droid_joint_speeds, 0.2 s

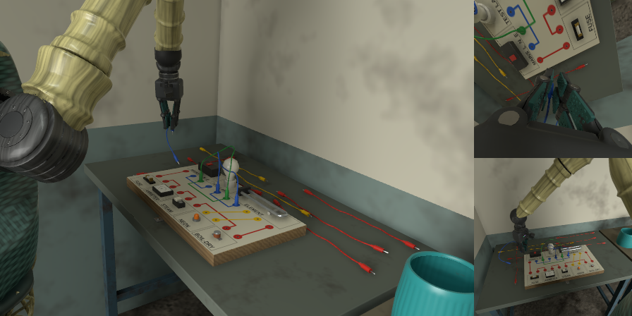R joints 144 9 21 104 -30 -41 23, 751 -105 209, 11 2 -99, -18 98 0, 11. Torso joints 579. Base. Camera -461 -766 566, 89 31 -33, 34 -94 5

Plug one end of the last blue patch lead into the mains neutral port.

[0.08, -0.04, -0.46, 0.53, -0.22, 0.97, 0.28, 1.00, 0.000, 0.000, 0.000, 0.00]
